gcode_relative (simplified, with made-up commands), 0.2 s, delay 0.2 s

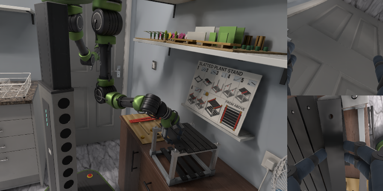R 223 -625 999, 29 -15 -94, -83 44 -33, 25, tips 0 -21 144, 12 20 146, -12 20 147. L 531 686 1111, 33 34 -88, -94 6 -33, 126, tips 0 75 145, 12 -74 147, -12 -74 147. Base. Camera -440 -1066 1471, 66 68 -32, 73 -67 8

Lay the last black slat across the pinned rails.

T1 G91 G1 X-4.3 Y-6.0 Z5.1 A0.5 B0.3 C2.2 S10.0
